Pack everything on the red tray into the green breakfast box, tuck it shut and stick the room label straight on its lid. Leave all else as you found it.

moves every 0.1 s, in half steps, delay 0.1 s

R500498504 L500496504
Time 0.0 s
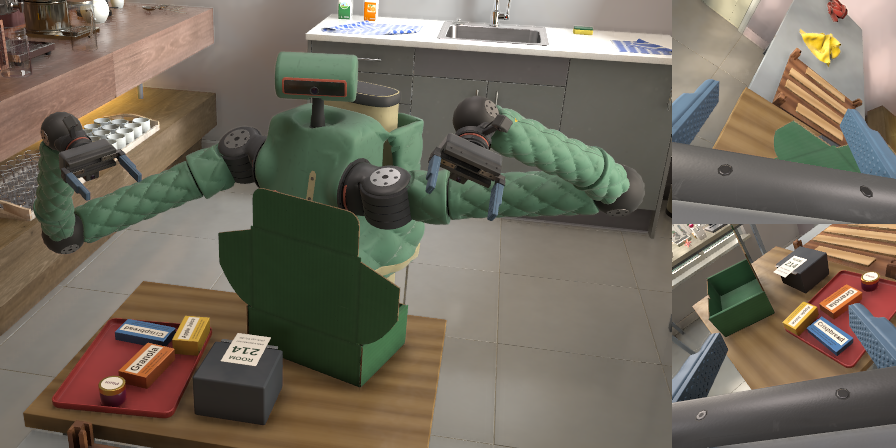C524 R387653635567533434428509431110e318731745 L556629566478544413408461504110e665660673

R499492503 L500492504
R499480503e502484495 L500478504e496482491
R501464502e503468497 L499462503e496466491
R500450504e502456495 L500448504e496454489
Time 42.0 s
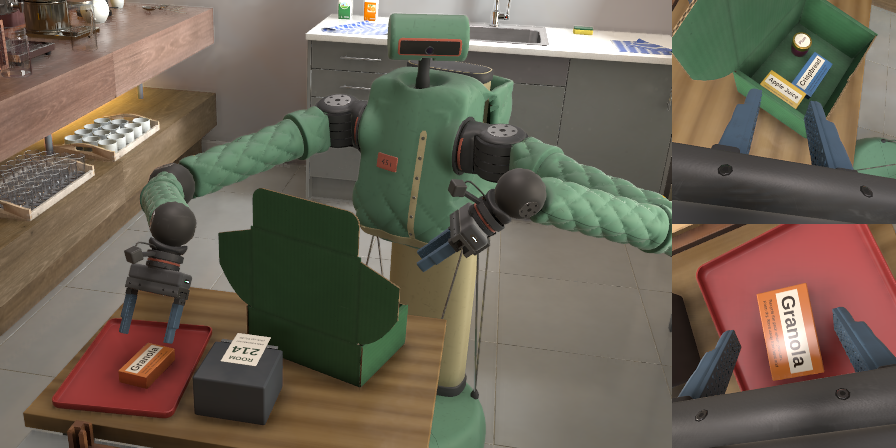C524 R415700565482583447405500532084e401681716 L542662575426567508511500599040e688665627

hold
R498516501
R497536499
R497556497
R497558497
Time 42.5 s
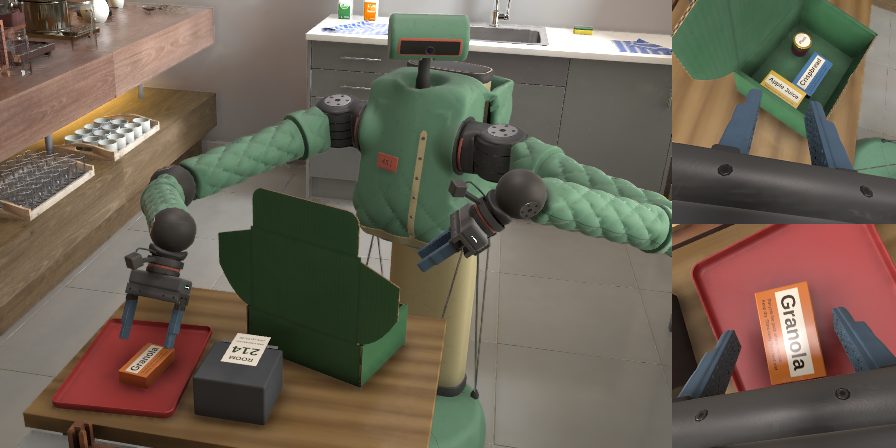C524 R415705565482583447405500532084e401683716 L542662575426567508511500599040e688665627

R498548501
R499528503
R501510504
hold
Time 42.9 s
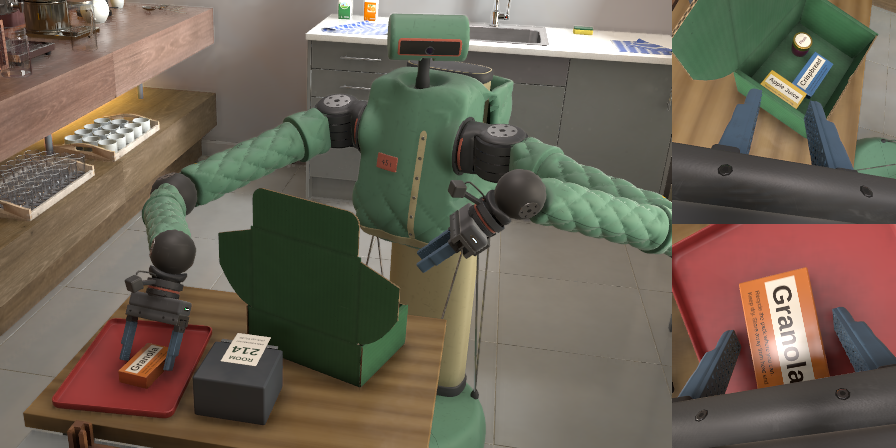C524 R414715564482583447405500533084e402688717 L542662575426567508511500599040e688665627

hold
R499496503500500500474
hold
hold
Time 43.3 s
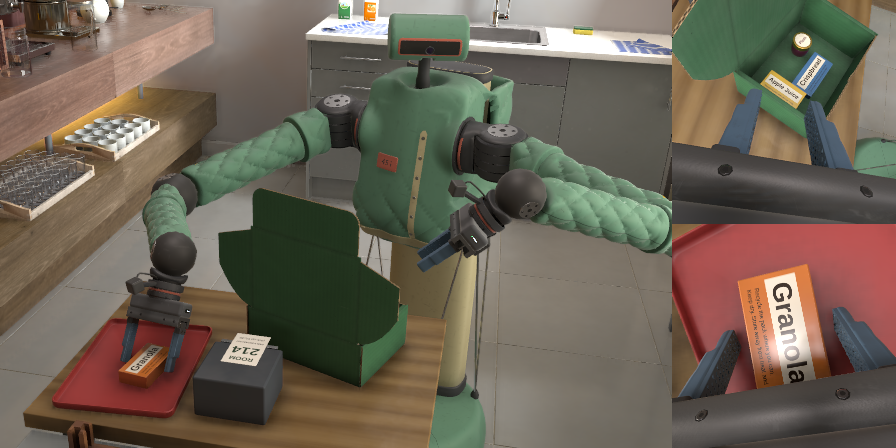C524 R414715564482583447405500532080e402688717 L542662575426567508511500599040e688665627

hold
R499496503500500500497
hold
hold
hold
R500496504500500500494
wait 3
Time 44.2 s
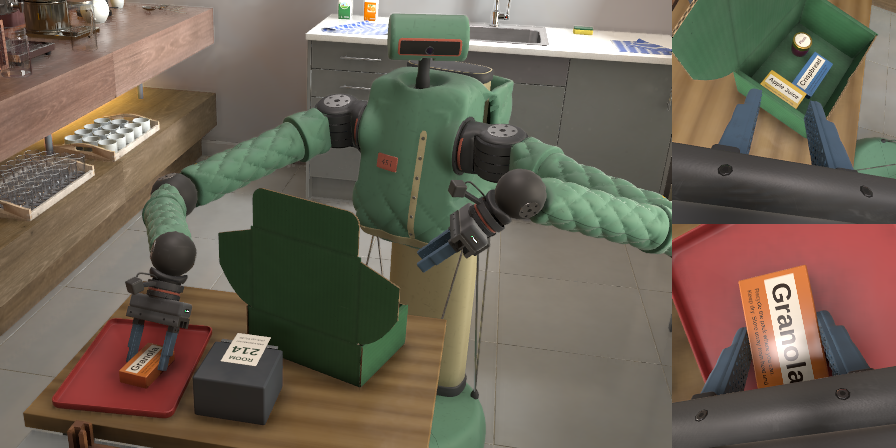C524 R414715564482583447405500532057e402688717 L542662575426567508511500599040e688665627

R501488502
R501476504500498500500
R505456513500494500500
R507442525500488500500
R516438547500478500500
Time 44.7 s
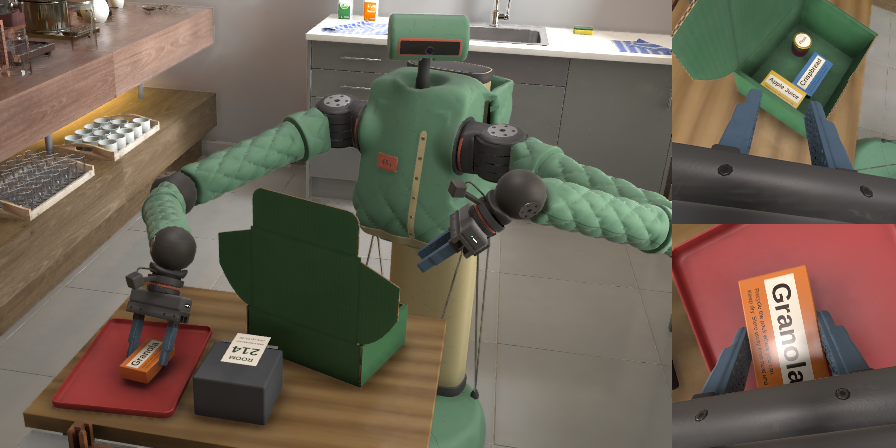C524 R415710565483583447405500530057e400685718 L542662575426567508511500599040e688665627

R528444566502470499500
R535456585504466499500
R541470596504464499500
R548482604504464499500
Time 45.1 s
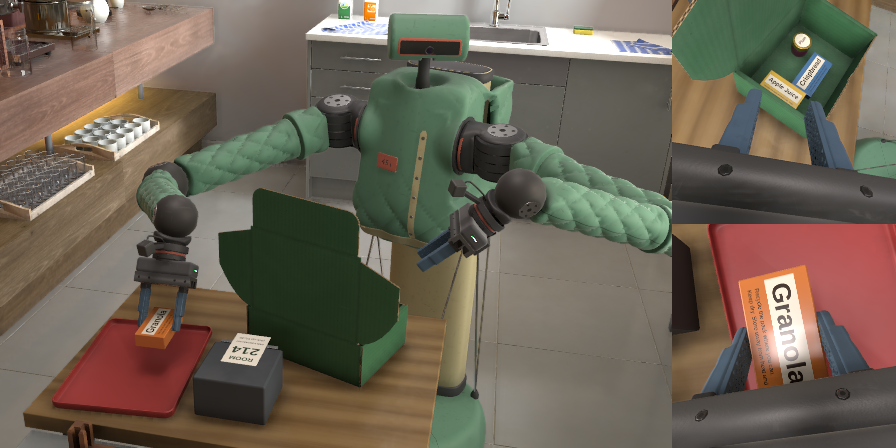C524 R420700577493584446401499512057e394684727 L542662575426567508511500599040e688665627

R553486604504464499500
R558486600504464499500e472504556
R565484597503464497500
R576480586503464497500
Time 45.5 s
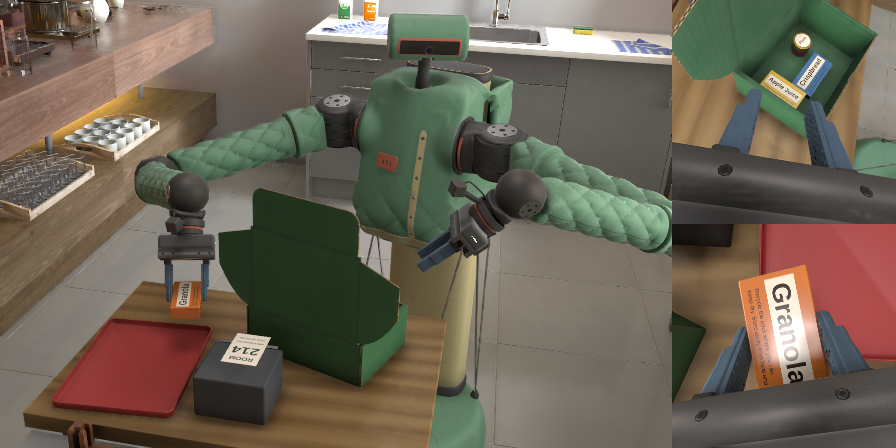C524 R432697600508585448401499483057e384684745 L542662575426567508511500599040e688665627

R584476573503462497500
R591470548501462497500
R600468526499462496500
R605470500499462496500
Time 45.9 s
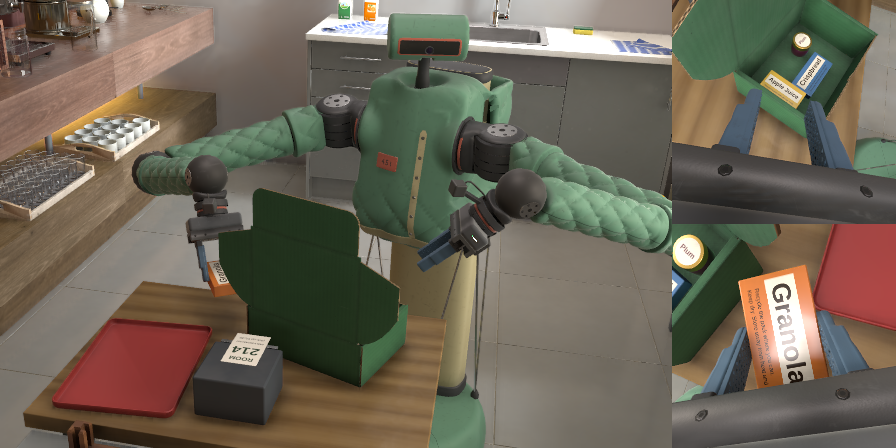C524 R450691613523585452409501458057e384684745 L542662575426567508511500599040e688665627

R604476481497464499500
R605482466497466499500
R602490459497468499500
R602496459497468499500
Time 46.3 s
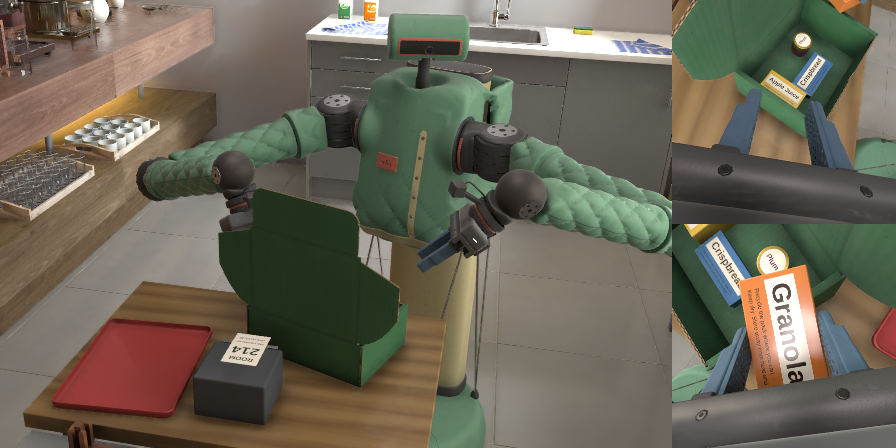C524 R472687608535584459423501436057e392684730 L542662575426567508511500599040e688665627

R603502461496466500500
R597510467497468499500
R589514476497472499500
R570512486497478499500
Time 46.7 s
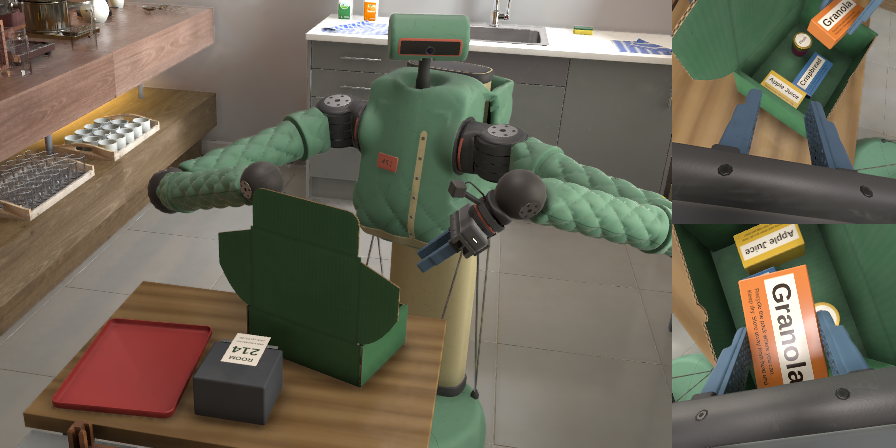C524 R493689600545583467440501420057e403686715 L542662575426567508511500599040e688665627

R547506495498486501500
R520502501500494500500
R508498503
hold
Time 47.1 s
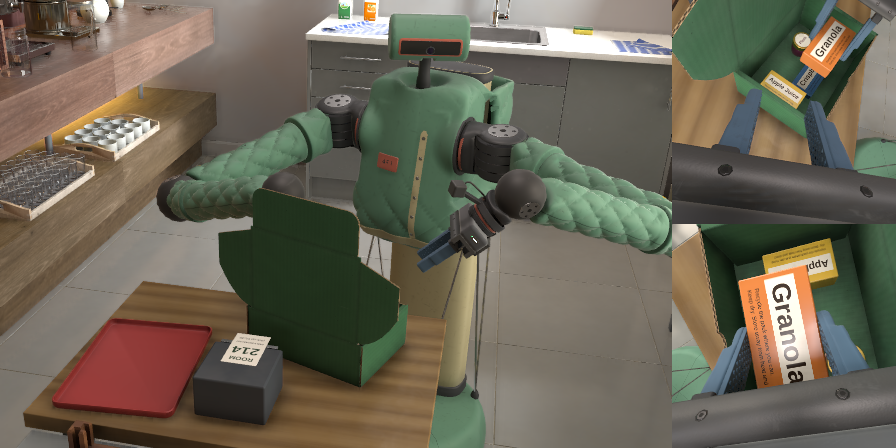C524 R502691598547583471448500415057e406687711 L542662575426567508511500599040e688665627

hold
R499514503
R499532503
R497554503
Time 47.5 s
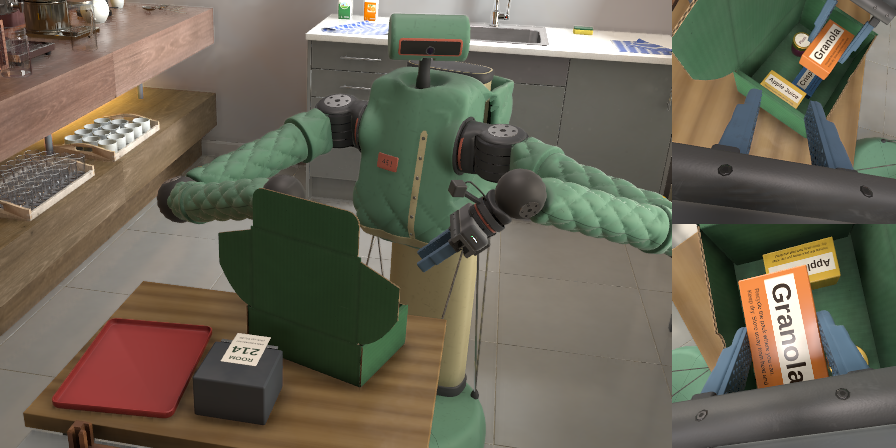C524 R502695598547583471448500415057e407689711 L542662575426567508511500599040e688665627

R497568503
R500566504
R500550504498498501500
R501532504
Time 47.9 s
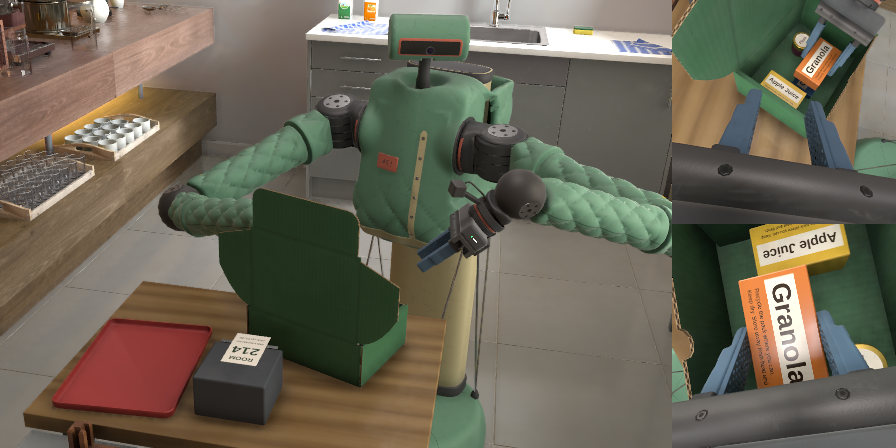C524 R502707598548583471448500415057e406695714 L542662575426567508511500599040e688665627

R499516503500500500514
hold
hold
hold
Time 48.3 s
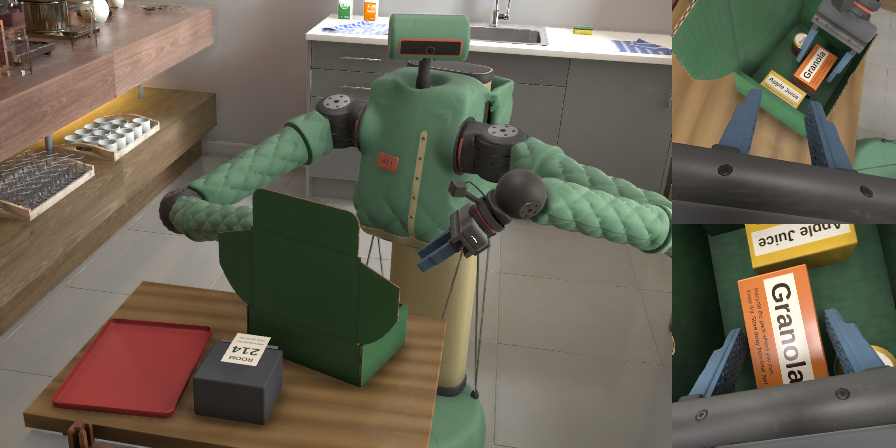C524 R502711598548583471448500414071e407697715 L542662575426567508511500599040e688665627

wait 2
R501486502 L496492500498500494500
R499472503 L489488494498502488500
R495450504501502502500 L480484486497504480500
R490432506501504504500 L473480480496504472500e426474453
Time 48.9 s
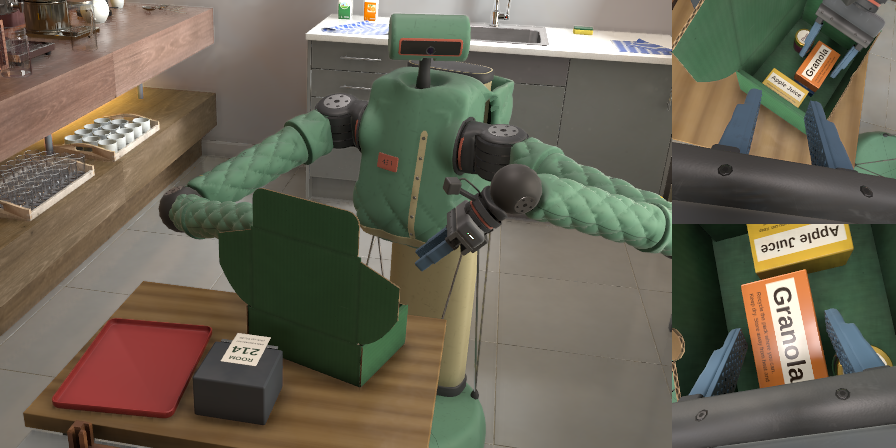C524 R502707598547583471448500415071e406696714 L541661573430571508513501599040e685664625

R478414510505506507500e502474489 L468474478493504466500e412464450
R465408514509508512500e497432482 L469472475493504464500
R453408516512510515500 L468474474492504462500
R443404518513514517469 L468472474492504462500
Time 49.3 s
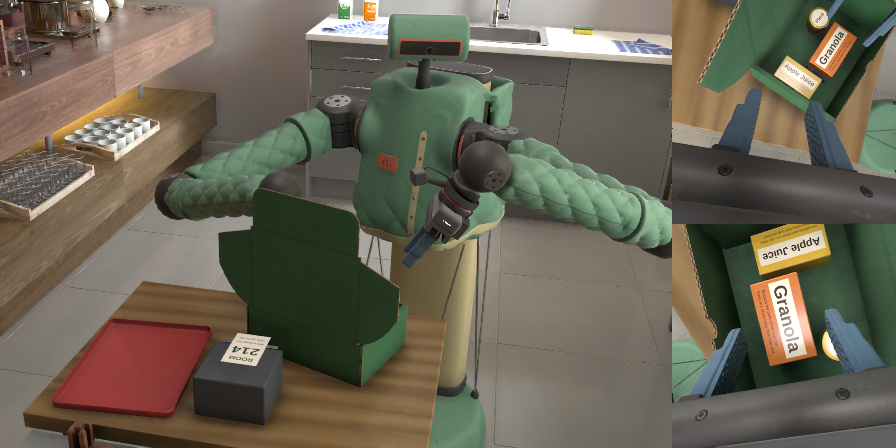C524 R495687600539588473443500418071e404680712 L534656567453588507517501599040e665655614

R438410522513514517500 L468474474493504464500
R433408521513514517500 L467476474492504462500
R430410518515514518500 L467482474492506462500
R428412515515514518500 L465486477493506464500
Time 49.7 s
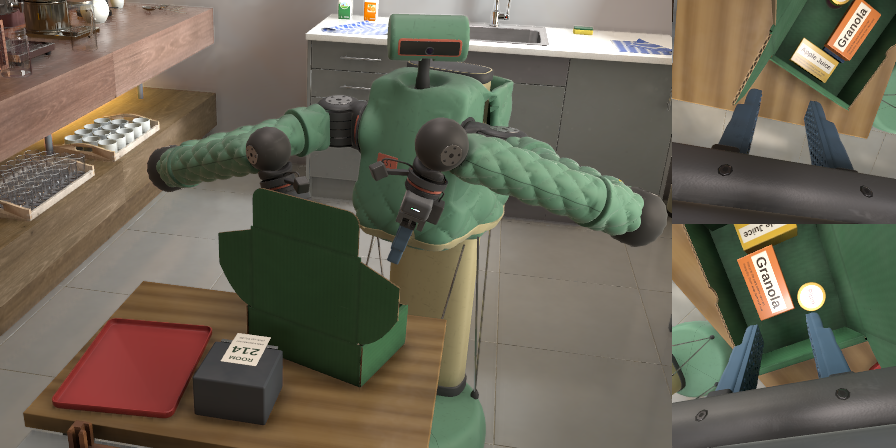C524 R481669604525594479434501425040e402663713 L527652560478597504521501598040e645645608

R427416505515512518500 L471492481496504472500e413458486
R427424494516514520500e517412489 L478496487496502478500e435462493
R428440480516514520500e524392489 L489496494e460474496
R434456472515512518500e530390489 L498496501498500494500e476484499
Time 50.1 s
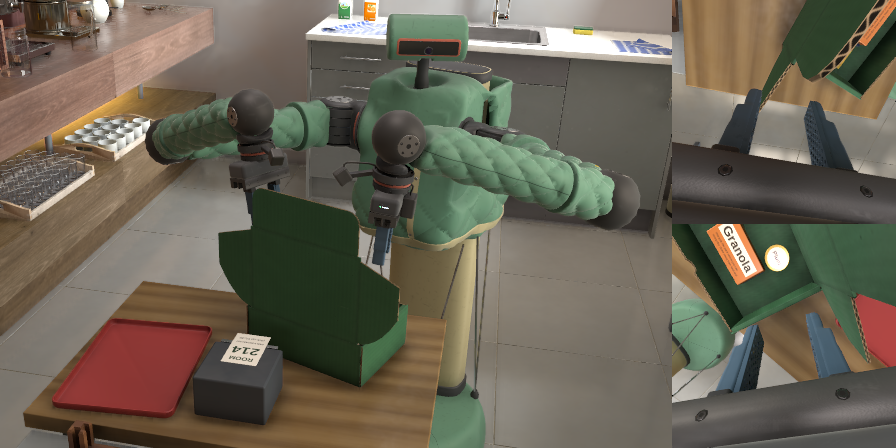C524 R466654602511599489427500431040e403643712 L522651557494600502523500597040e635637607

R444474472514508514500e533414485 L503496501e482492498
R462486478508506510500e530442484
R477496490e520472486
R491498499501500502500
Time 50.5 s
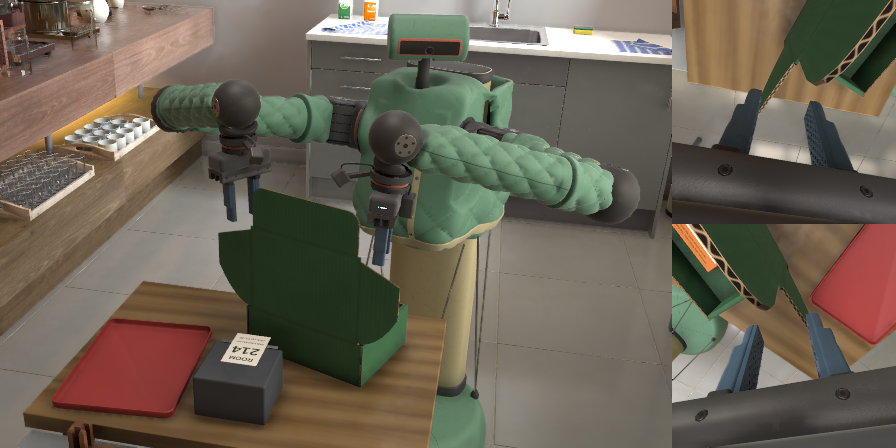C524 R457651597503600496424500435040e407628713 L522652556495600501523500597040e634635607

hold
hold
hold
hold
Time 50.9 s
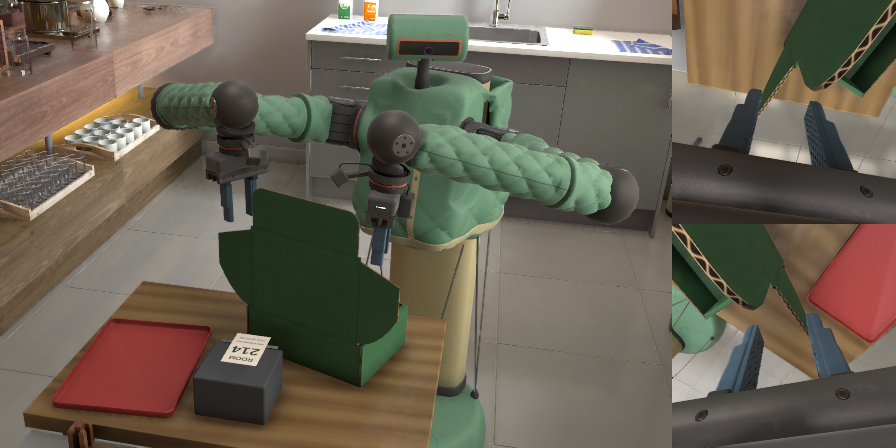C524 R457651597503600496424500435040e408628712 L522651557495600501523500597040e634635607

R501498504 L500496504
R501498504
L500496504
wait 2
R499510503 L499508503
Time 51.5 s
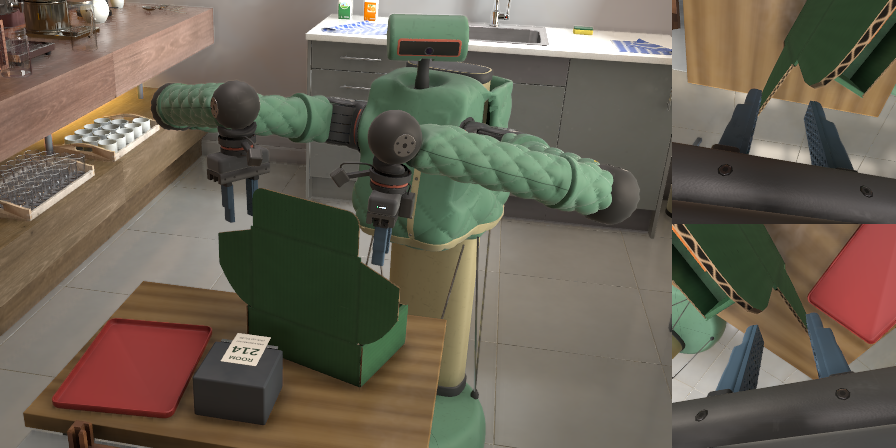C524 R457651597503600496424500435040e408628712 L522651557495600501523500597040e634635607

R498522501 L497522503
R497536499501502497500 L495536504502502499500
R497542499 L494542502
R498540501500500500500 L497538503
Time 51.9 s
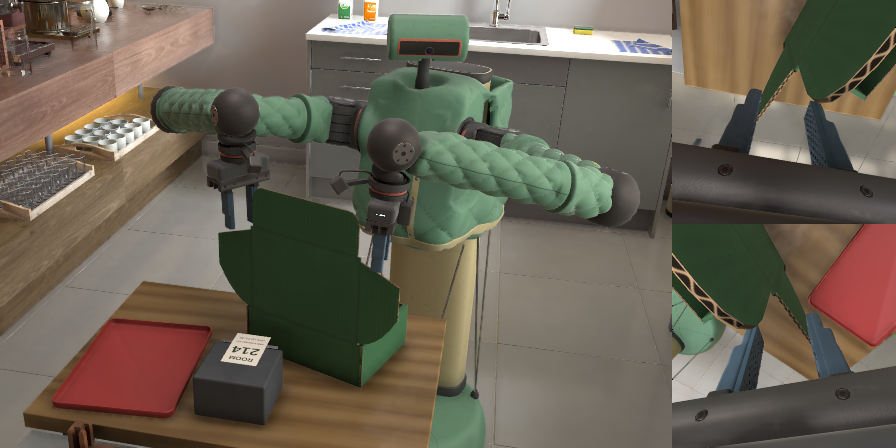C524 R457657596504600497424501435040e407632712 L522657557495600502524499597040e635639606

R501528504 L498526505
R502512506 L500510504
R500500504
L500496504
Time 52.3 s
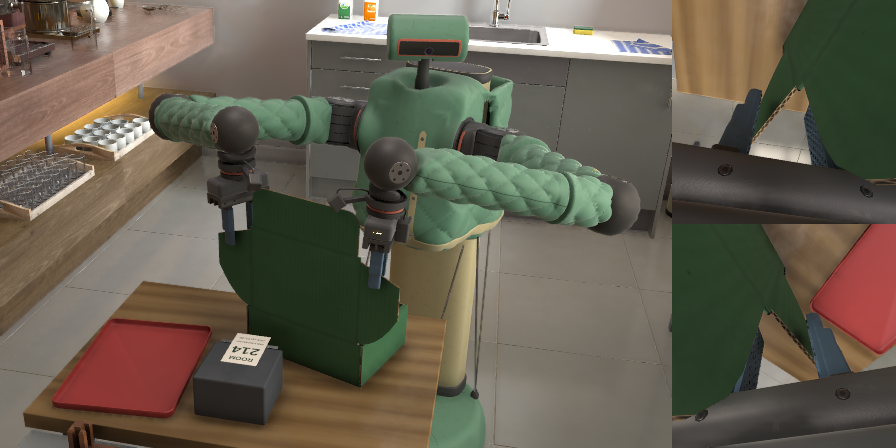C524 R457663596504600497424501435040e406634712 L521663557495600502524499597040e636640606

R499496503500500500460 L500498504500500500460
L499498503
hold
hold
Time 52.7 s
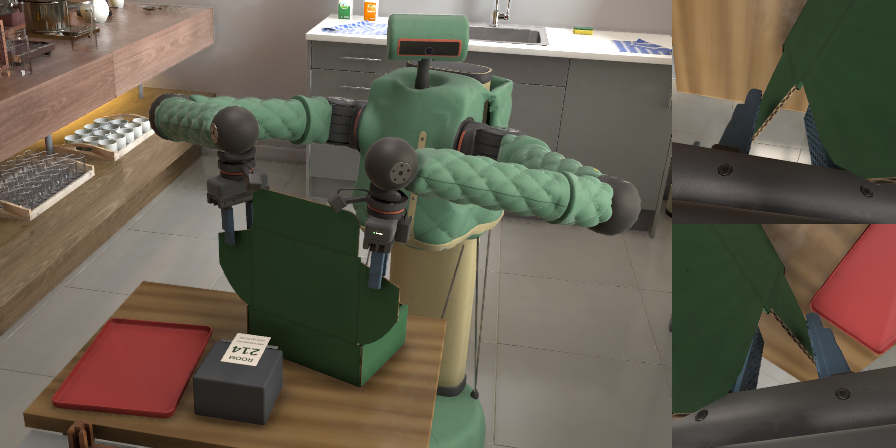C524 R457663596504600497424501435030e406634712 L522663557495600502524499597023e636640606

hold
hold
hold
hold
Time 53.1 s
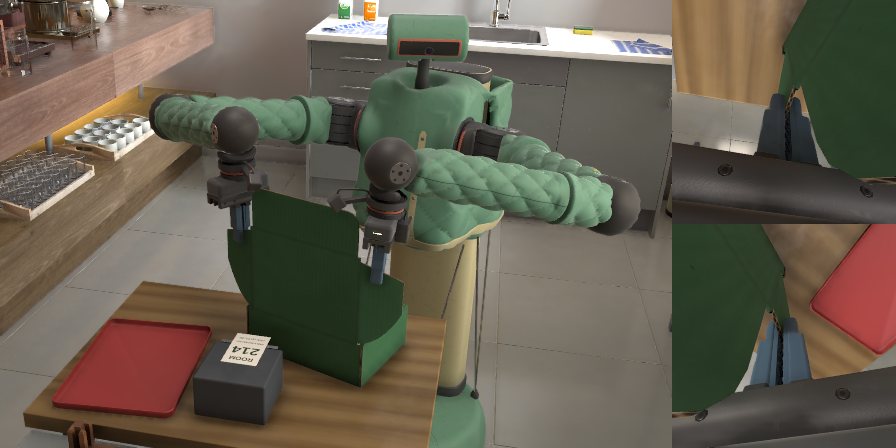C524 R457663596504600497424501435002e406634712 L521663557495600502524499597002e636640606

hold
hold
R498494505 L497494503
R496494506
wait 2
L501496504
R499496503500502500500 L501496504498498501500
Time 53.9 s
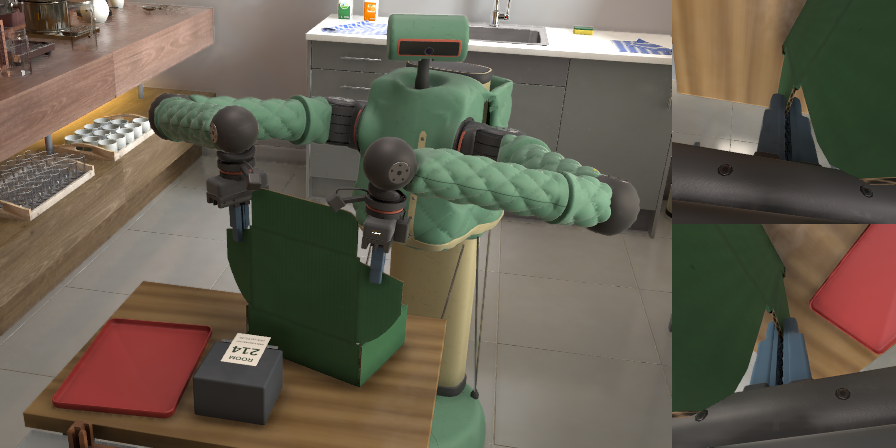C524 R457663596504600497424501434002e406634712 L521662557495600502524499597002e635640606

R500496504500508500500 L502496506498492501500
R502496506500516500500 L500496506500484500500
R504496509500526500500 L500496511500474500500
R506496510500534500500 L501496513500466500500
